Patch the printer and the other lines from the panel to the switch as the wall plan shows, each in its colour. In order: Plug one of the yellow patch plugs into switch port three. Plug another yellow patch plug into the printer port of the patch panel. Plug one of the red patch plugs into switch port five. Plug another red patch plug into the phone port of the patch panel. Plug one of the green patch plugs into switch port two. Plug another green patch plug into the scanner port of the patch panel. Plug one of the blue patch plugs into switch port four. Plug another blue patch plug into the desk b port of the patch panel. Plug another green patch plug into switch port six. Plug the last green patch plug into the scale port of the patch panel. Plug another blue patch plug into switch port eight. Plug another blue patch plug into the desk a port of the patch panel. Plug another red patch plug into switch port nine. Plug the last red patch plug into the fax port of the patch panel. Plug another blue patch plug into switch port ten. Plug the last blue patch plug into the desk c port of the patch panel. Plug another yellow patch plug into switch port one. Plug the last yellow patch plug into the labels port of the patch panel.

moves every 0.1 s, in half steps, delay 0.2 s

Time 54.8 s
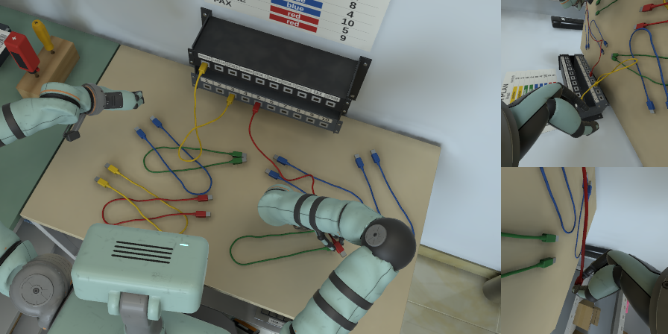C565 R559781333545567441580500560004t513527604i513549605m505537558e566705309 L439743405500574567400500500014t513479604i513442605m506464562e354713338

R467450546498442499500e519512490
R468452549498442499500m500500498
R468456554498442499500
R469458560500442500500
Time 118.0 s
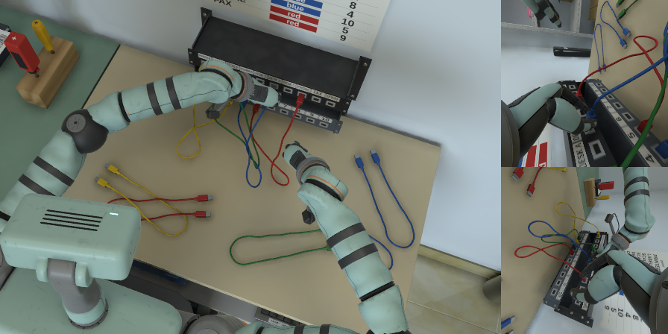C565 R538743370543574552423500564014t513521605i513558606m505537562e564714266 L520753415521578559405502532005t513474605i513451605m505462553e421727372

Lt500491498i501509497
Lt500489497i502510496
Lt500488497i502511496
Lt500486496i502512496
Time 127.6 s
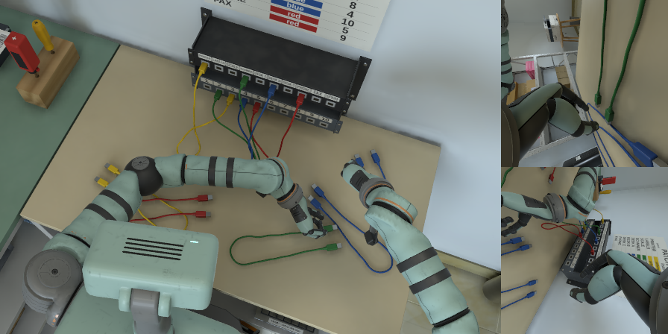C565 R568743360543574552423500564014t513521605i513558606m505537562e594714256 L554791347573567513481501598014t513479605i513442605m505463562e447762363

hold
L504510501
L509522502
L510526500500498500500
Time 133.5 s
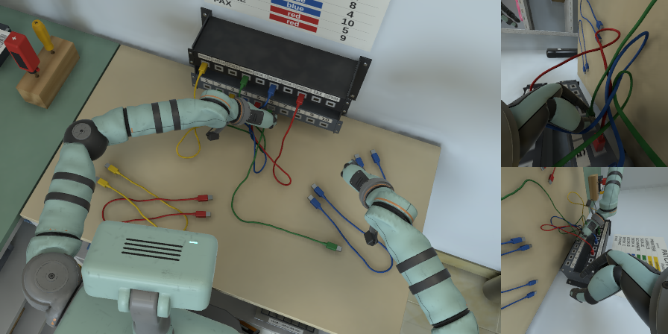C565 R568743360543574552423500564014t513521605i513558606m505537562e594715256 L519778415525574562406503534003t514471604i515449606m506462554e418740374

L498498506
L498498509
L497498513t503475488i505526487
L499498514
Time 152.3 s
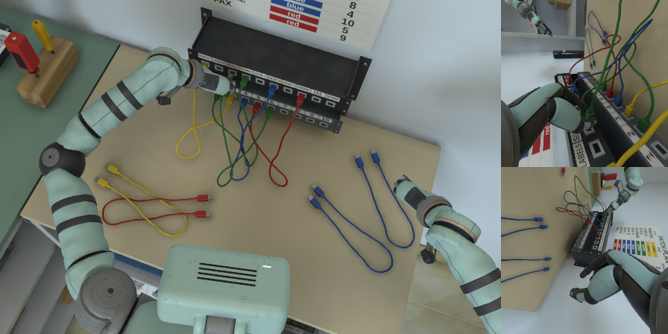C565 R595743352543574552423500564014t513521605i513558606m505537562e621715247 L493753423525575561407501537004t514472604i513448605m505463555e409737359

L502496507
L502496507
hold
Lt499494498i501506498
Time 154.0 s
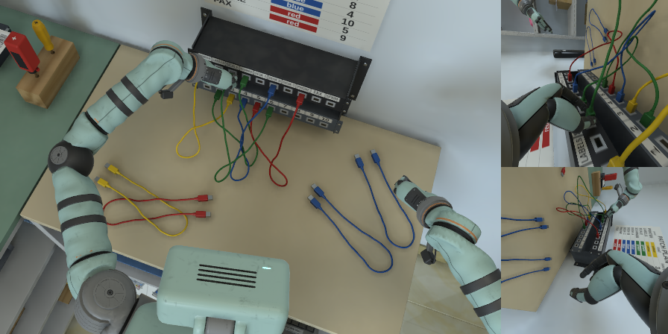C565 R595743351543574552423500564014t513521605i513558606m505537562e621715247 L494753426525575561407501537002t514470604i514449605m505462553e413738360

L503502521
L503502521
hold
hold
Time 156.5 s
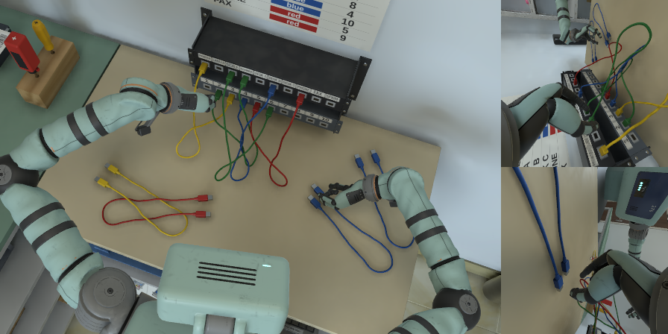C565 R557792369452567557424500435014t513521605i513558606m505537562e613758291 L478745404510573568401500514014t513479604i513443605m506463560e389726344

L475494480497488500500m500500501
R500498500 L488496490497494500500
hold
hold
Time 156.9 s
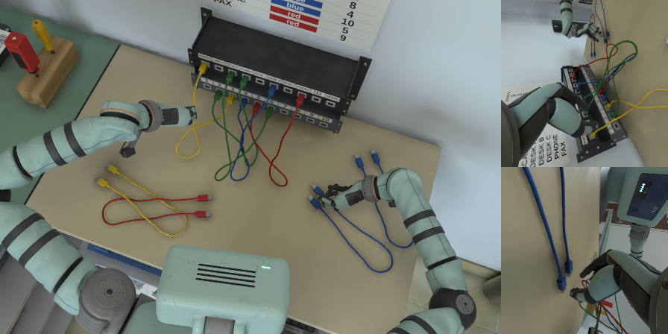C565 R557793369451567556424500435014t513521605i513558606m505537562e613759291 L468744396500574567400500500014t513479604i513443605m506463561e381722334

hold
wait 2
R503496497 L501496496
hold
L500496497
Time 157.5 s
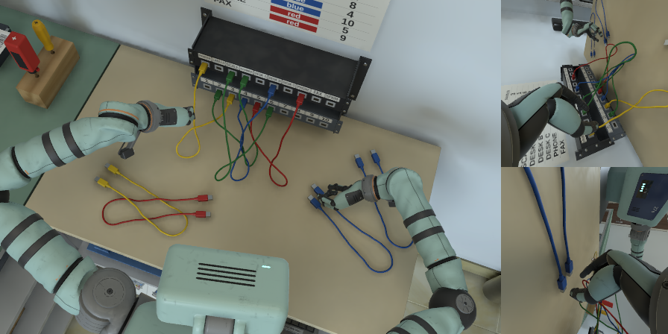C565 R557793369452567556424500435014t513521605i513558606m505537562e613759291 L468743396500574567400500499014t513479604i513443605m506463562e381721333

hold
R500498497
R498500499
R496510502e491518508
R493522505e484534510
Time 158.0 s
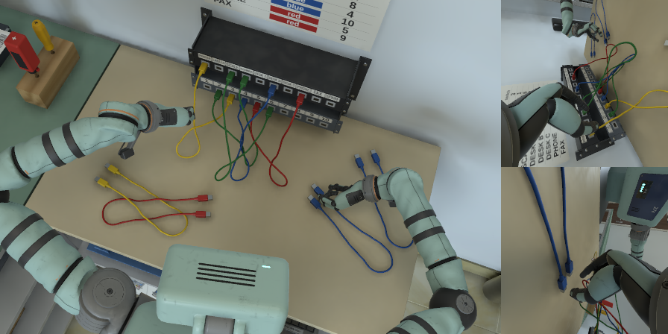C565 R558793369452567556424500435014t513521605i513558606m505537562e613759291 L468743395500574567400500499014t513479604i513443605m506463562e381721333

R492526506e481538510
R492526506t500503500i500496500e481536510
R495520503t500505500i500494500e485526509
R497514500i500494500
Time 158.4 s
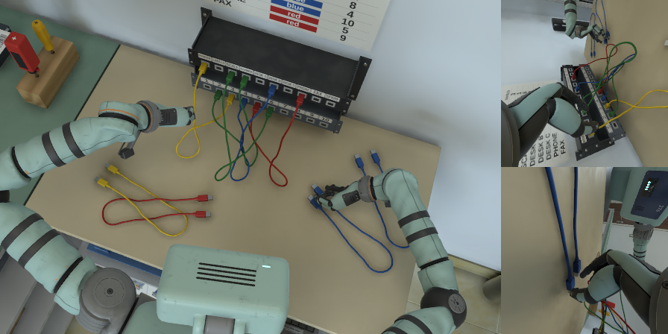C565 R556798371451567556424500435014t513521605i513558606m505537562e610765292 L468743395500574567400500499014t513479604i513443605m506463562e381721333

R498506499t499505500i500494500
Rt499504500i500495500
Rt500503500i500497500
R501494498t501504499i501494498m500500499
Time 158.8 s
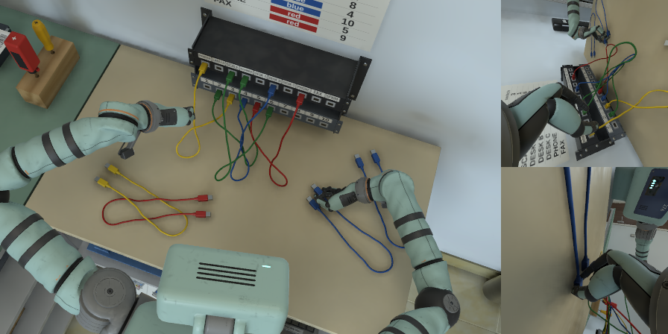C565 R556801371451567556424500435006t513525605i513552606m505537562e608768293 L468743395500574567400500499014t513479604i513443605m506463562e381722333

R498476499t501509497i502490496m500500497
R493454499500502500500t501513496i502487495
R480432499498514499500i502489496m500500497
R469418500498526499500t501514496i502488496m500500497
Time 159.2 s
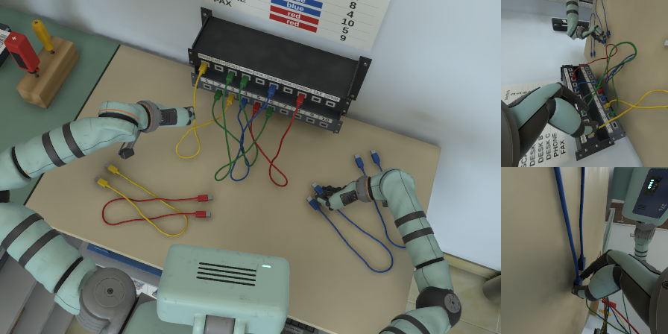C565 R555798371452567556424500435004t513526605i513549605m505537561e609767293 L468743395500574567400500499014t513479604i513443605m506463562e381722333

R458418504498538499500
R450428510498548499500m500500497e512452502
R445440519498552499500
R443450525497552500500
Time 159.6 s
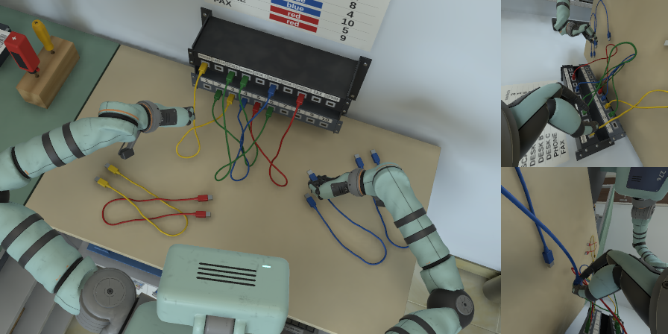C565 R548782373468569565411501455004t513527605i513549606m505537558e612760292 L468743395500574567400500499014t513479604i513443605m506463562e381721333

R447464536497552500500t502513496m500500498
R451476547497552500500
R460490561499552502500
R473502574499550502500m500500498
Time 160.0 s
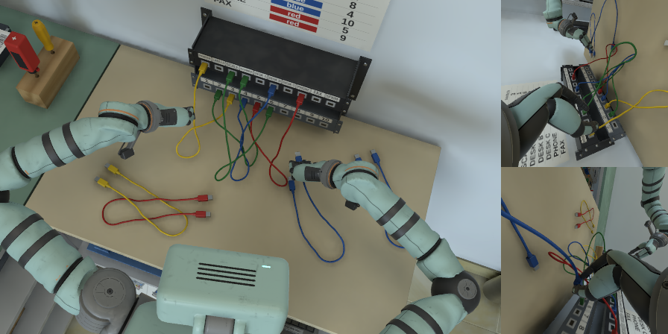C565 R538774379492571570401501489004t512527605i513549606m505537556e610747297 L468743395500574567400500499014t513479604i513443605m506463562e381722333

R489514582500542500500
R503522581500532500500t501513496i502486495m500501498
R510522563500520500500
R512516541
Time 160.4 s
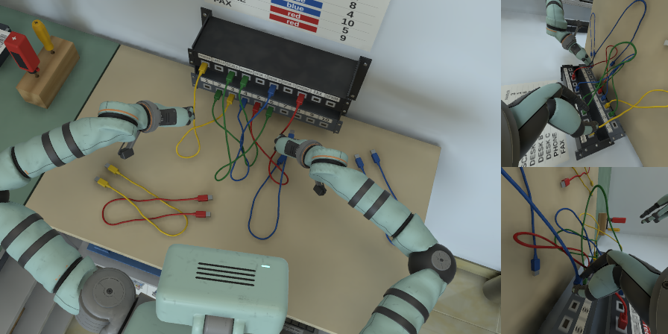C565 R533775398518572567404500527004t513527605i513549606m505537553e599743309 L467743395500574567400500499014t513479604i513443605m506463562e381722333

R509508520501504498500
hold
hold
hold
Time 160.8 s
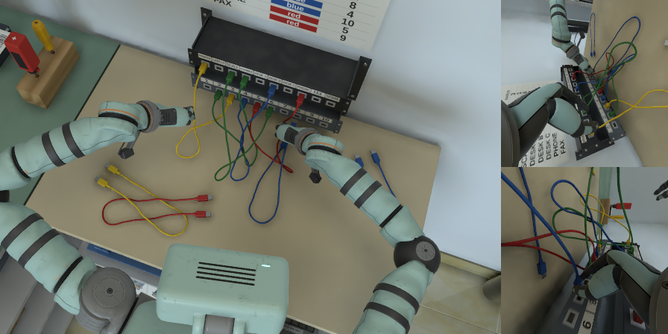C565 R535778406523572565406500533004t513527605i513549606m505538552e593746314 L468743395500574567400500499014t513479604i513443605m506463562e381721333

hold
hold
hold
R501498498
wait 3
R503496500503500503500
R506496502505502504500
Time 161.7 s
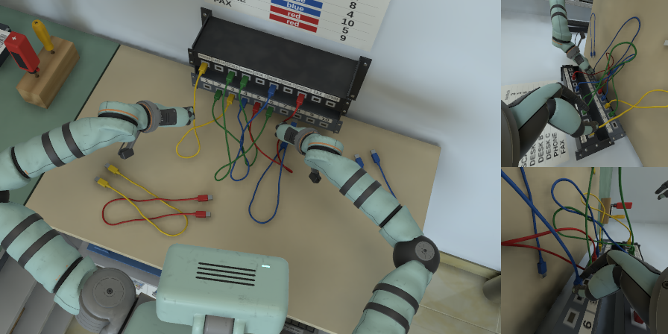C565 R535778406523572565406500533004t513527605i513549606m505538552e593746314 L467743395500574567400500499014t513479604i513443605m506463562e381722333

R505496504
R505496504503500500500
R502496504
R503496505
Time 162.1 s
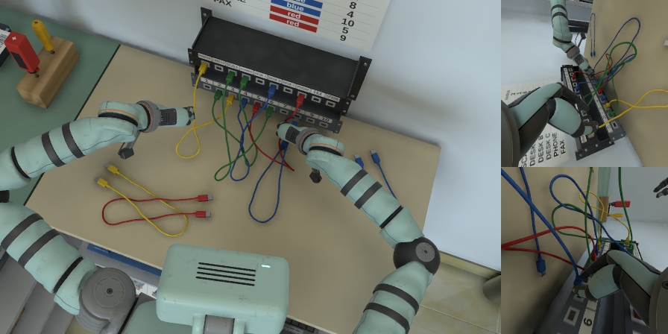C565 R535778407523571566406498534004t513527605i513549606m505538552e593747314 L468743395500574567400500499014t513479604i513443605m506463562e381722333

R505496507
R505498507
hold
hold
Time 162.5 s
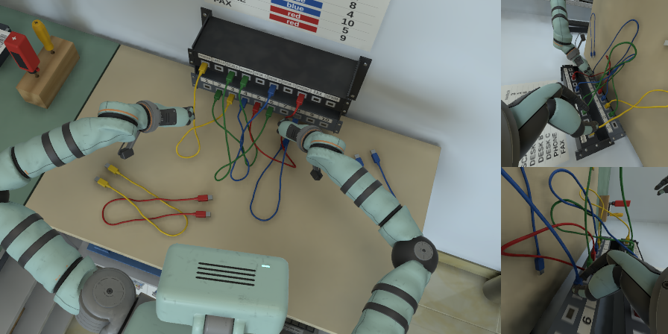C565 R536778409523571567406498534004t513527605i513549606m505538552e592747314 L467743395500574567400501499014t513479604i513443605m506463562e381722333

hold
hold
hold
R504496501
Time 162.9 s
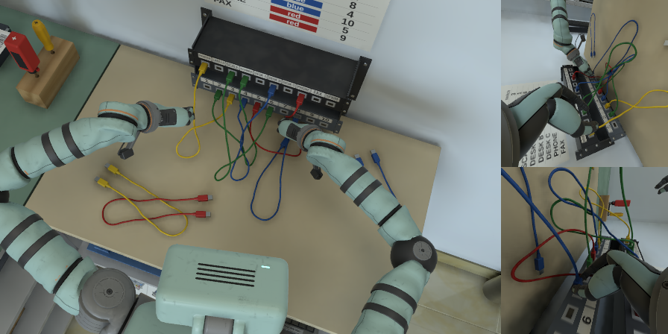C565 R536778409523571567406498534004t513527605i513549606m505538552e592747315 L467743395500574567400501499014t513479604i513443605m506463562e381722333

Rt501518494i503482493
R504498501t502519493i504481492
R506498502
R509498505
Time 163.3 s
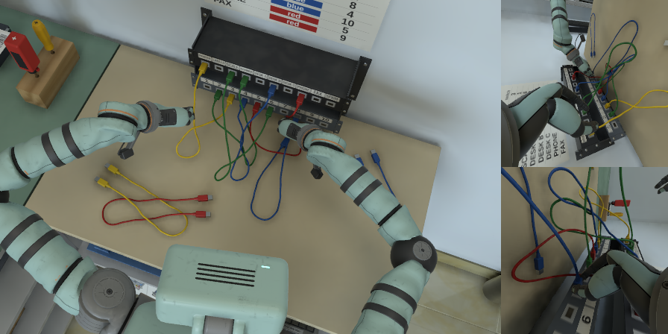C565 R536778410523571567406498534004t513527605i513549606m505538552e592747315 L467743395500574567400501499014t513479604i513443605m506463562e381722333

R508498506
R509498508
R511498509
R513500513
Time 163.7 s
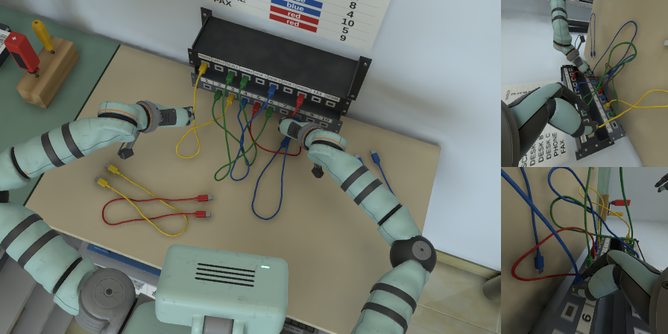C565 R537778410522571567406498534004t514527605i513549606m505538552e591747315 L467743395500574567400501499014t513479604i513443605m506463562e381722333

R513500516
R514500517
R514502517t499519493i504480492
R511502512t499519493i504480491
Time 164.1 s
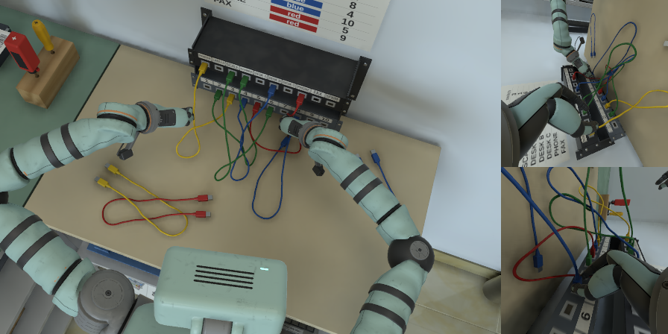C565 R537777411522571567406498533004t516528604i513549606m505538552e590747316 L467743395500574567400501499014t513479604i513443605m506463562e381722334

Ri504479491
hold
hold
R506502505
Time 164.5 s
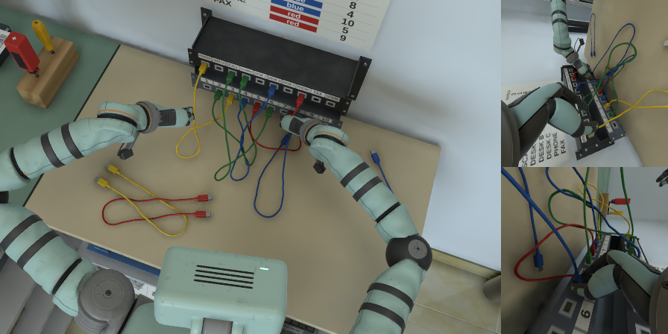C565 R538777413522571567406498533003t517528604i513549606m505538552e590747316 L467743395500574567400501499014t513479604i513443605m506463562e381722334

R502502501t497513495i502486494m500499502
R500502497t496502498i500499498m500499503
R501502493t497495500i500508500m500499508
R499500489t497494500i499509500m500499506
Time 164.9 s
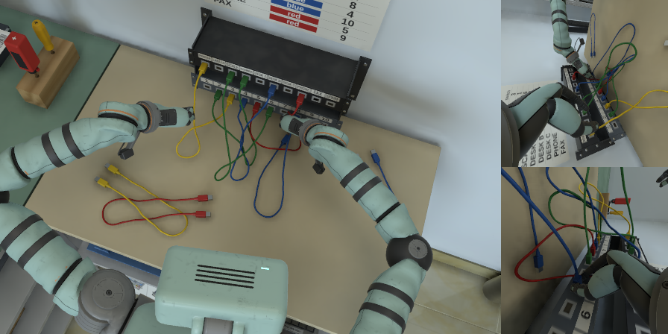C565 R537778413522571567406498534004t516527604i513549606m505538553e590747316 L468743395500574567400501499014t513479604i513443605m506463562e382722334

R496496483t498493500i500508500m500500505
R493484476t499496500i500504500m500500504
R491472470t500499500i500501500
R491470467i500499500
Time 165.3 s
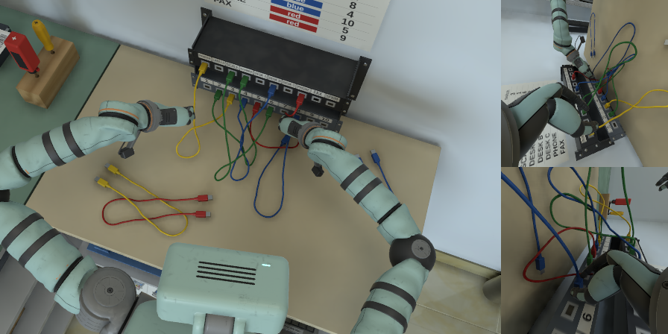C565 R537778411523571567406498534014t513521604i513558605m505537560e591747315 L468743396500574567400500499014t513479604i513443605m506463562e381722333

R491474467m500500501
R489482463
R485492452497498500500
R476496428496498499500e520486485
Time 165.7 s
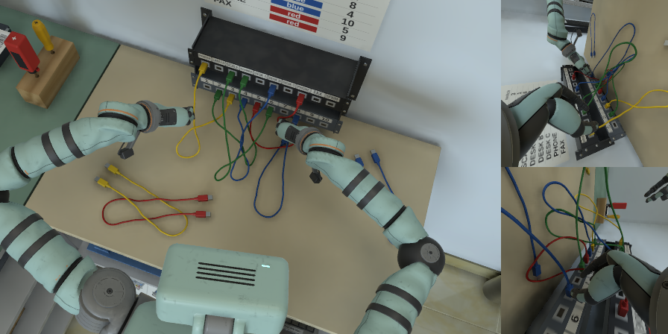C565 R534772404523570567406498534014t513521604i513558605m505536563e594744313 L467743395500574567400501499014t513479604i513443605m506463562e381721333

R467498408494498498500
R462502398
R459506396496496499500
R452518401494494501500
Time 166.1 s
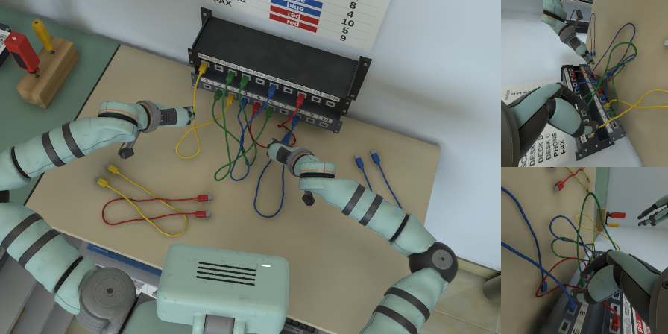C565 R528772387523572566406500533014t513521604i513558605m505536563e599741309 L467743395500574567400501499014t513479604i513443605m506463562e381722333

R446532411493492502500
R443552434493490502500
R448566465493490502500
R476564516494492501500
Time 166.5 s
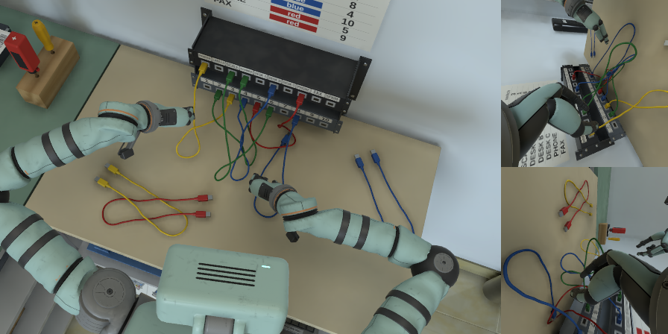C565 R517778367519574564404500528014t513521604i513558605m505536563e600744308 L468743395500574567400501499014t513479604i513443605m506463562e381722333

R504552558496496502500
R516534560499498502500
R515516541
R509504520
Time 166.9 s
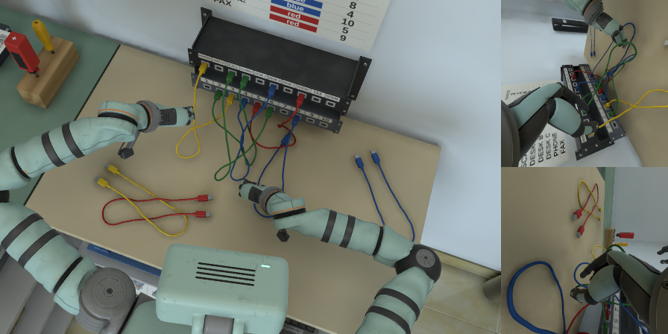C565 R513792373516577562403500524014t513521604i513558605m505536563e596753311 L467743396500574567400500499014t513479604i513443605m506463562e381722333

R503498505
hold
hold
R503510503
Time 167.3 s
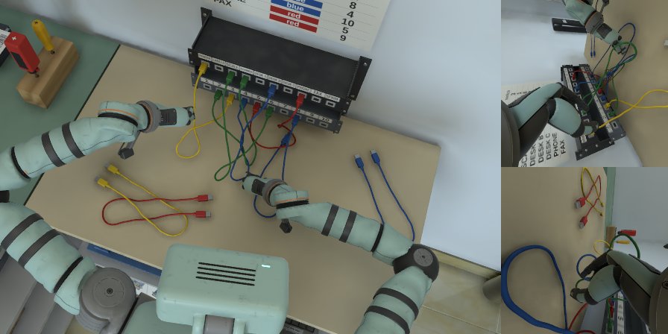C565 R514793377515576563403500524014t513521604i513558605m505536563e595754312 L467743395500574567400501499014t513479604i513443605m506463562e381722333

R504524508
R504526511
R505524509t500502500i500498500
R503520503t500504500i500496500
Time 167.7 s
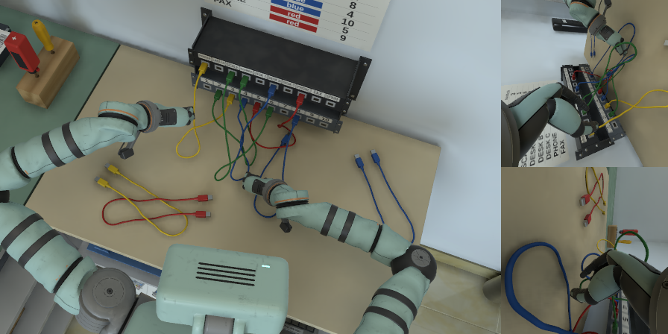C565 R515797379515577563403500524014t513521604i513558605m505536563e594756312 L467743395500574567400500499014t513479604i513443605m506463562e381722333

R501514498
R500506497t500504500i500496500
Rt500503500i500496500
R501500498t500503500i500495500
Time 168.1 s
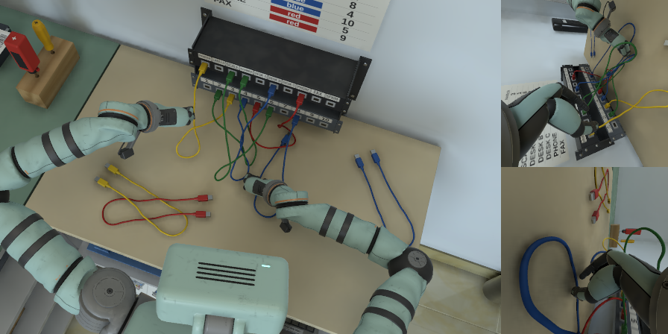C565 R515801380515576563403500524009t513524604i513555605m505536563e594759311 L467743395500574567400500499014t513479604i513443605m506463562e381722333

Rt500503500i501495500
Rt500503500i501494500
R502500494t500503500i501493499
R494500479t500503500i501492499m500500499
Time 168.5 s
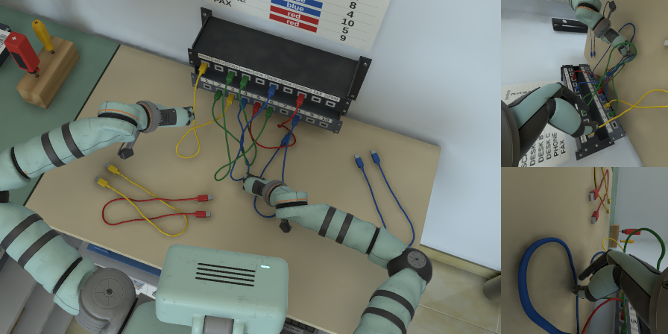C565 R515801380515576563403500523004t513527604i513552606m505536563e593759311 L467743395500574567400501499014t513479604i513443605m506463562e381722333

R485500462t500504500i501492499
R480500449
R475500443t500504500i501495499
R473500441t500504500i501496499
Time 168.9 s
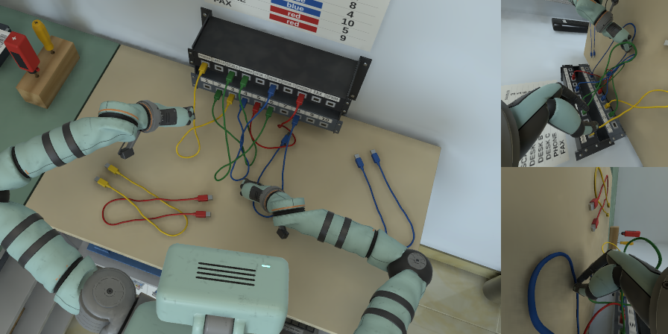C565 R513801375515576563403500524000t513531604i514545606m505536562e594761311 L468743395500574567400500499014t513479604i513443605m506463562e381722333

R475500443t500505500i501496499
R475500443t500505500i501496499
R473500441t500506500i501495499
R473500441t500507499
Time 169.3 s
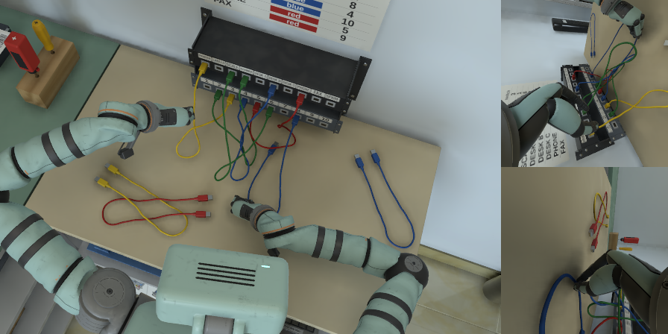C565 R507801364515576563403500524000t513533605i514543606m505536562e593765310 L467743395500574567400501499014t513479604i513443605m506463562e381722333

R475500443t501507498i501494498
R473502441t501513495i502487495m500500498
R475502443t502520492i503481491m500500497
R476500447t503520492i504481491
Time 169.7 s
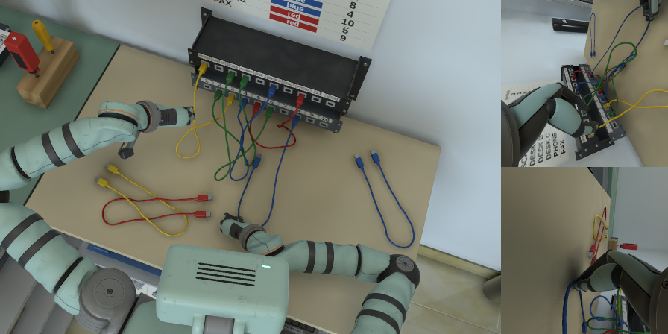C565 R501801351515576563403500524000t512534606i514544606m505536562e590769310 L467743395500574567400500499014t513479604i513443605m506463562e381722333

R482500456m500500498
R490500474t505509496i501492496m500500499
R497500487t506493500i499508501m500500502
Rt506486501i498518502m500500502
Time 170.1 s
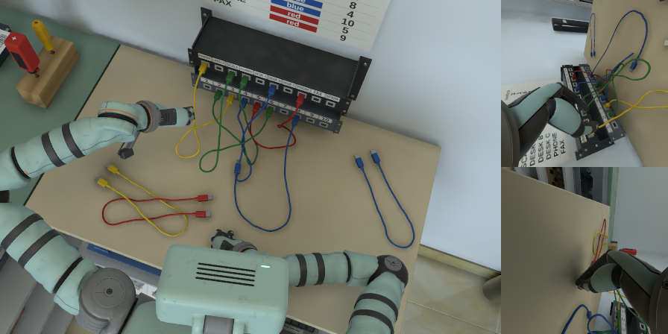C565 R496801341515576563403500524000t507539604i515538604m505537559e585774311 L467743395500574567400501499014t513479604i513443605m506463562e381722333

Rt506483501i498518502m500500503
Rt504488501i498518502
Rt501493500i499514500
Ri500511500
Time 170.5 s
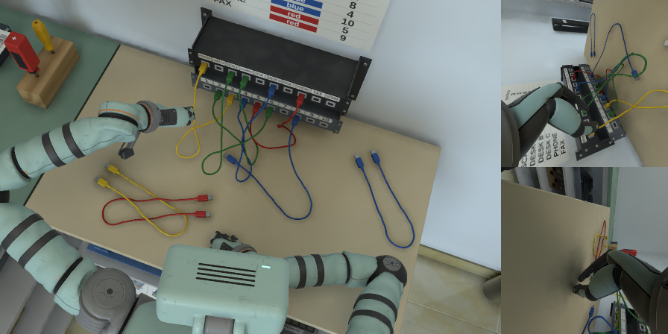C565 R496801340515576563403500524002t512528604i513549605m505537561e585774311 L468743395500574567400500499014t513479604i513443605m506463562e381722333

Rt501497500
hold
Rt501502500i500499500
Rt501509498i501491499m500500498
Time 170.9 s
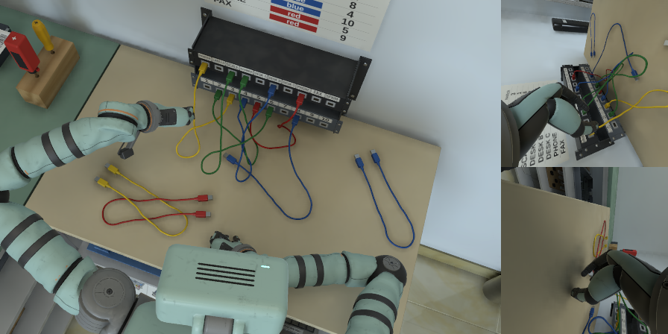C565 R496802340515576563403500523015t512522604i513562605m505537562e585774311 L467743395500574567400501499014t513479604i513443605m506463562e381722333

Rt502515496i502485497m500500497
R501498498t502515496i502484497
R503496497t501509497m500500497
R499482492t499488503i499508503m500500502e502482507
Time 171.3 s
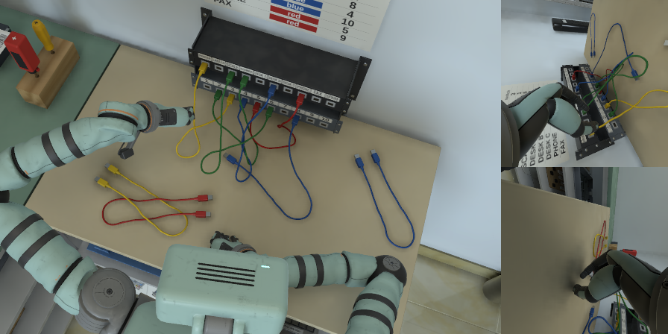C565 R496802340515576563403500523001t513531602i513553603m506537560e585774311 L467743395500574567400501499014t513479604i513443605m506463562e381722333

R499464486m500500502e497474513
R497458485i499509502
R497464485m500500502
R498478490
